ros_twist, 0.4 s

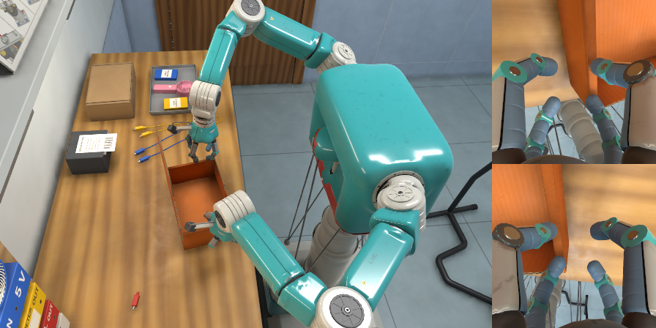R 477 -85 89, 9 3 -100, -61 -79 -8, 46, tips 0 -30 123, 29 0 123, 0 29 123, -21 0 123. L 439 183 82, 10 -36 -93, 75 -59 31, 46, tips 0 30 123, 29 0 123, 0 -29 123, -27 0 124. Base. Camera 474 725 958, -11 -65 -75, -99 12 3

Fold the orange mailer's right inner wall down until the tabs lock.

right_twist: {linear: {x: -0.063, y: -0.002, z: 0.001}, angular: {x: 0.00, y: 0.00, z: -0.21}}
right_gripper: {position: 0.046}
right_thumb: {thumb_x: 0.000, thumb_y: 0.000, thumb_z: 0.000}
right_index: {index_x: 0.000, index_y: 0.000, index_z: 0.000}
right_middle: {middle_x: 0.000, middle_y: 0.000, middle_z: 0.000}
right_ring: {ring_x: -0.019, ring_y: 0.000, ring_z: -0.004}
left_twist: {linear: {x: -0.001, y: 0.001, z: 0.000}, angular: {x: 0.01, y: 0.01, z: -0.21}}
left_gripper: {position: 0.046}
left_thumb: {thumb_x: 0.000, thumb_y: 0.000, thumb_z: 0.000}
left_index: {index_x: 0.000, index_y: 0.000, index_z: 0.000}
left_middle: {middle_x: 0.000, middle_y: 0.000, middle_z: 0.000}
left_ring: {ring_x: -0.038, ring_y: 0.000, ring_z: 0.005}
cmd_vel: {linear: {x: 0.000, y: 0.000}, angular: {z: 0.000}}
